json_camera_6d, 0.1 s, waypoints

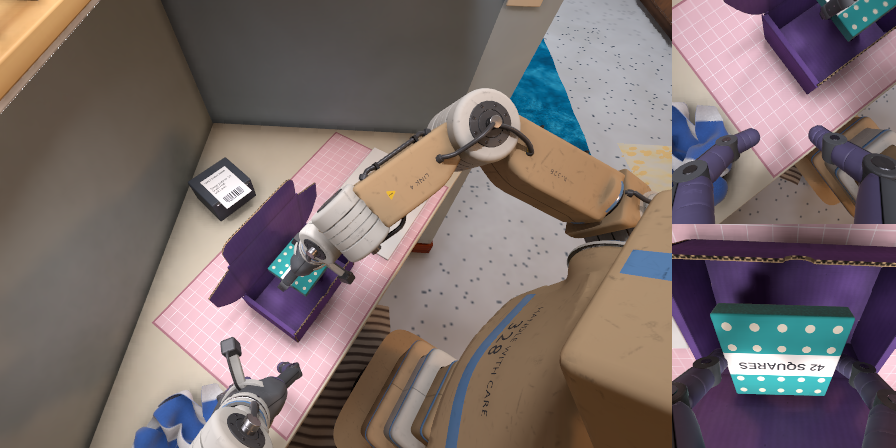R -75 86 678, -28 31 91, -57 71 -42, 89, tips 0 -55 146, 0 51 147. L -114 240 511, -7 14 99, 93 -34 11, 42, tips 0 30 146, 0 -29 146. Base. Camera 730, 0 -51 -86
{"right": {"position": [-0.075, 0.086, 0.678], "rotation": [0.769, 0.639, 0.020, -0.574, 0.705, -0.416], "gripper": 0.089, "thumb": [0.000, -0.055, 0.146], "index": [0.000, 0.051, 0.147]}, "left": {"position": [-0.114, 0.240, 0.511], "rotation": [-0.351, -0.930, 0.106, 0.934, -0.340, 0.112], "gripper": 0.042, "thumb": [0.000, 0.030, 0.146], "index": [0.000, -0.029, 0.146]}, "base": [0.000, 0.000, 0.000]}

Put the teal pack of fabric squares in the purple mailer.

{"right": {"position": [-0.075, 0.124, 0.743], "rotation": [0.769, 0.638, 0.020, -0.575, 0.706, -0.415], "gripper": 0.075, "thumb": [0.000, -0.045, 0.147], "index": [0.000, 0.034, 0.147]}, "left": {"position": [-0.114, 0.240, 0.511], "rotation": [-0.365, -0.925, 0.107, 0.928, -0.353, 0.116], "gripper": 0.043, "thumb": [0.000, 0.029, 0.146], "index": [0.000, -0.030, 0.146]}, "base": [0.000, 0.000, 0.000]}
